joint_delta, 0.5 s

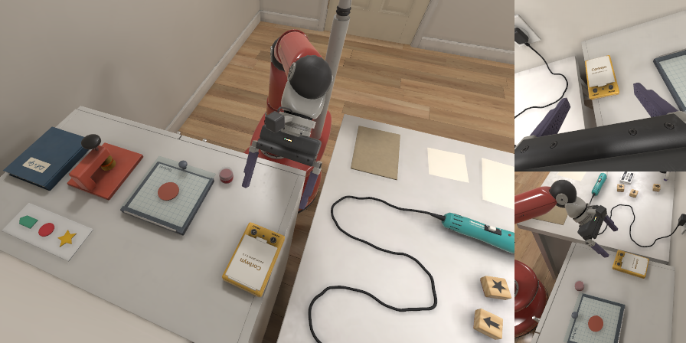R joints -24 12 -1 60 -19 68 27, 613 161 926, 70 -4 -71, -5 -100 0, 110. Torso joints 141. Camera 891 242 1398, -54 -22 -81, -36 93 -2

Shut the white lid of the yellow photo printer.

done
